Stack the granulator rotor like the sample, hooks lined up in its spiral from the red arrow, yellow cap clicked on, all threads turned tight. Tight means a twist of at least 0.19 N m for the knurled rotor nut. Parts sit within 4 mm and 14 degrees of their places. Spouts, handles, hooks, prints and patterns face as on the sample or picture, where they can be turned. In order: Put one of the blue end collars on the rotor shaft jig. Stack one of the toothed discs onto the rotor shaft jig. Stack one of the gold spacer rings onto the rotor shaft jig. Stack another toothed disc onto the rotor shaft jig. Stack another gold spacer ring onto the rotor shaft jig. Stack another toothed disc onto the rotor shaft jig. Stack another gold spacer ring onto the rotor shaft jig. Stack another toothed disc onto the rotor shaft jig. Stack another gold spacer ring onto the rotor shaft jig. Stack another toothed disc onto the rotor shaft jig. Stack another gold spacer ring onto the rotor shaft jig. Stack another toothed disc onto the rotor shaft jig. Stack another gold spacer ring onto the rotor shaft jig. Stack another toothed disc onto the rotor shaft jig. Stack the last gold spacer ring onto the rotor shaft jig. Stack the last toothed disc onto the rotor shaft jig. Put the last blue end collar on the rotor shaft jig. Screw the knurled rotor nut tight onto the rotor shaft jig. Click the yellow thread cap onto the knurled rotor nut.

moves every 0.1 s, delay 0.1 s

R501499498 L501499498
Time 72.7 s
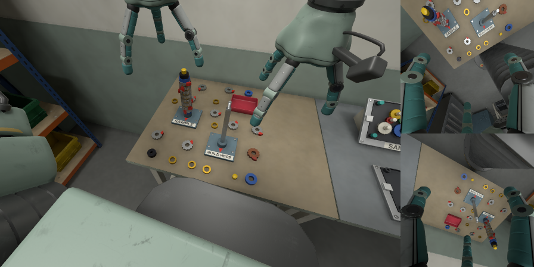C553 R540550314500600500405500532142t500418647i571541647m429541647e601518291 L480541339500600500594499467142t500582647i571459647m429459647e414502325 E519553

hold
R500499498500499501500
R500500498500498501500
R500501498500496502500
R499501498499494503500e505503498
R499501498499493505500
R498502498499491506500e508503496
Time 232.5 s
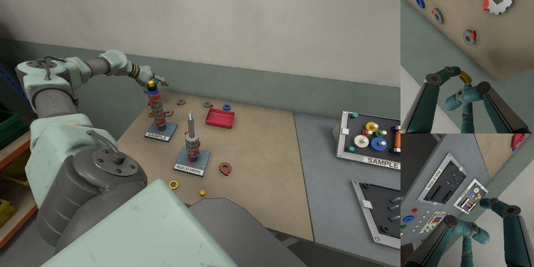C547 R641556250502570571502429570050t500528602i531517647m469518647e617539146 L452599437558567546448574458036t500472602i522489650m478489650e404546341 E546547

L512444464500515500500e485480484
L512448459500515500500e484481481
L513453455500514500500e484482480
L514459451500514500500
L516464447500513499500
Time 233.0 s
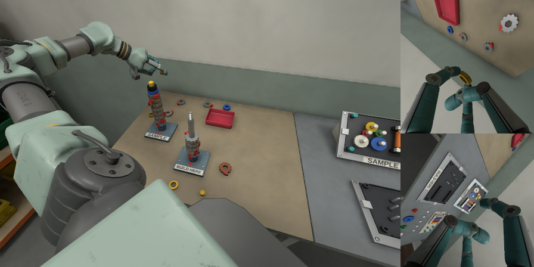C547 R641556250502571571502429571050t500528602i531517647m469518647e617539146 L458577419566567533439574471036t500472602i522489650m478489650e396536332 E546547

L517469444499513499500
L518474441499513499500e484489475
L520480440499513500500e485493476
L521485439500512500500
L522490439500512500500
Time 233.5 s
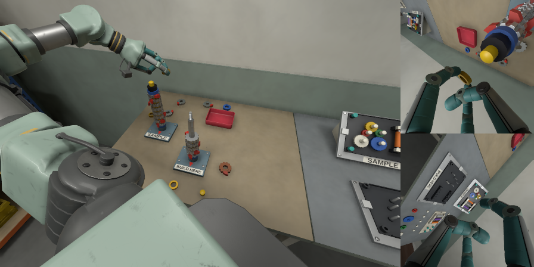C547 R641556251502570571502429570050t500528602i531517647m469518647e617539147 L466567393571567520435574482036t500472602i522489650m478489650e389530320 E546547

L523492439500511499500
L525495439500511499500
L526498439499511500500
L527500440499511500500
L528501441500510500500
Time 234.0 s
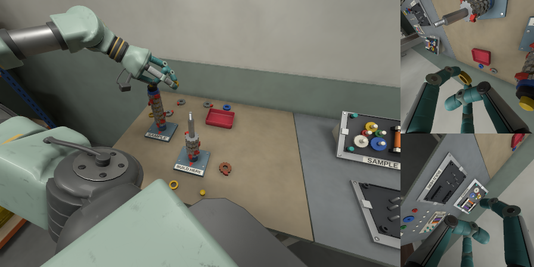C547 R641556251502570571502429570050t500528602i531517647m469518647e617539147 L477566366574567508433574493036t500472602i522489650m478489650e385527311 E546547

L528503444500510499500
L526505449500509499500
L520505461499507500500
L514505474500504500500
L507503486500502500500
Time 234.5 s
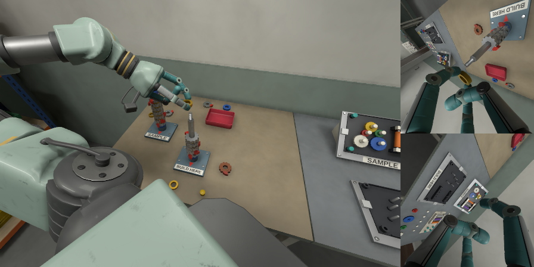C547 R641556251502570571502429570050t500528602i531517647m469518647e617539147 L488568346574567500433574501036t500472602i522489650m478489650e385526309 E546547

hold
hold
hold
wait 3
L499500500
hold
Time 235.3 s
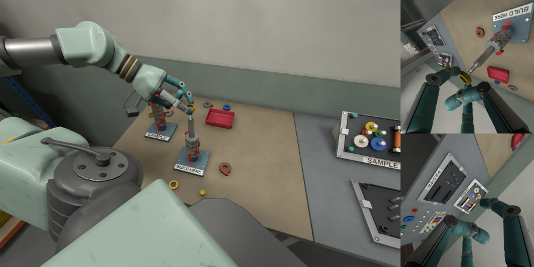C547 R641556251502570571502429570050t500528602i531517647m469518647e617539147 L489568345574567499433574501036t500472602i522489650m478489650e385526309 E546547

hold
hold
hold
L500503499499500499500
L500508499498500498500
L500515499
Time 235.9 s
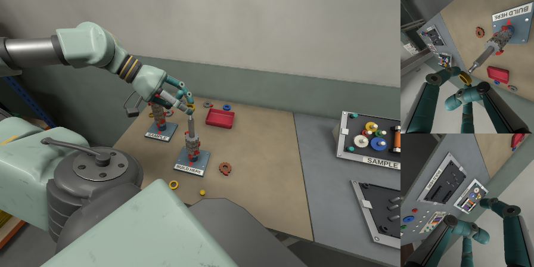C547 R641556251502570571502429570050t500528602i531517647m469518647e617539147 L489569345574567499433574501036t500472602i522489650m478489650e384527310 E546547

L499520499499500498500
L499524499
L499528499
L499534499
L500539499
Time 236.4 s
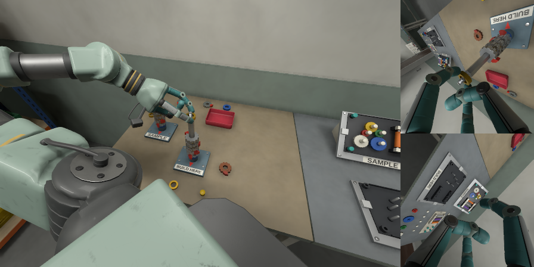C547 R641556251502570571502429570050t500528602i531517647m469518647e617539147 L489580345576565498435576500036t500472602i522489650m478489650e384531312 E546547

L500540499
L499536499
L498527499
L498518499
L499509499
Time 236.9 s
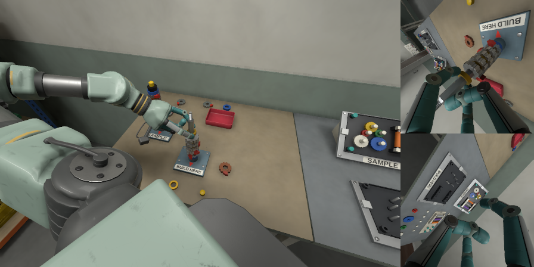C547 R641556251502570571502429570050t500528602i531517647m469518647e617539147 L489596345576565497435576500036t500472602i522489650m478489650e385534315 E546547

hold
hold
hold
Li504498500m496497500
Lm495497500
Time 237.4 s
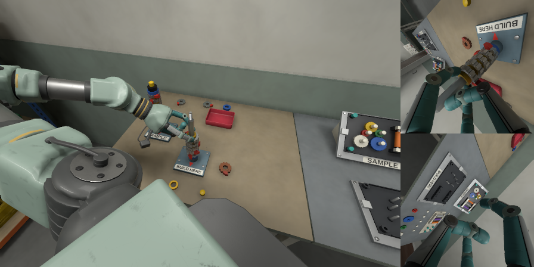C547 R641556251502570571502429570050t500528602i531517647m469518647e617539147 L489597345576565498435576500037t500472602i523489650m477488650e386534316 E546547

Li504497500m495497500
Li503498499
Li502497499m497498499
Li502497499m497498499
Li502497499m497498499
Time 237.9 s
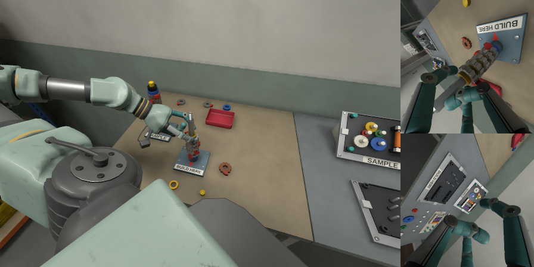C547 R641556251502570571502429570050t500528602i531517647m469518647e617539147 L489597345576565498435576500046t500472602i527485649m471484649e386534316 E546547

Li503498499m497498499
Li503498499m497498499
Li503498499m497498499
Li503498499m497498499
Li504498499m497498499
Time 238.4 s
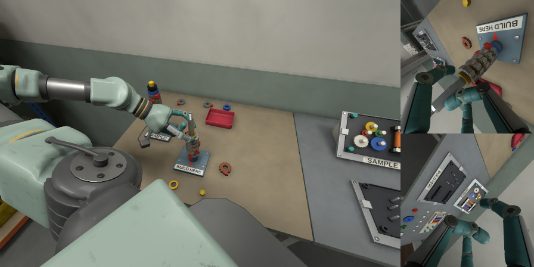C547 R641556251502570571502429570050t500528602i531517647m469518647e617539147 L489597345576565498435576500052t500472602i531482647m467482648e386534316 E546547

Li505498500m497497499
Li505497500m496497499
Li505497500m495497500e498507499
Li505497500m495497500e498514499
Li504497500e497521498
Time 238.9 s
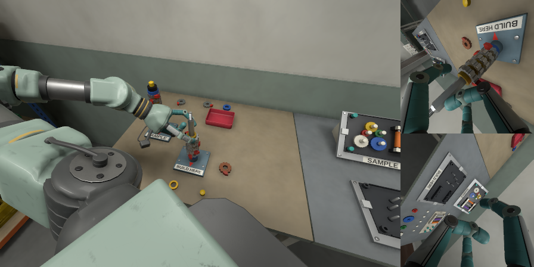C547 R641556251502570571502429570050t500528602i531517647m469518647e617539147 L489597345576565498435576500062t500472602i538478647m461478647e385536315 E546547

Le497521498
L499499500e497521498
Le496522497
Le498523498
Le498523498
